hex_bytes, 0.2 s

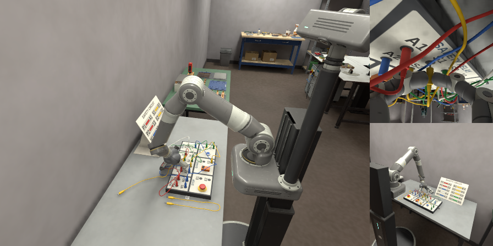R 6 928 1067, 49 75 44, -65 -2 76, 4, tips 0 -17 159, 30 126 155, 0 11 161, -30 126 155. Base. Camera 1844, 1 51 86, 100 -2 0

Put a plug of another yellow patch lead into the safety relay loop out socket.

8157FA81B800800800FFF800800800800800800800800800800800800800800800
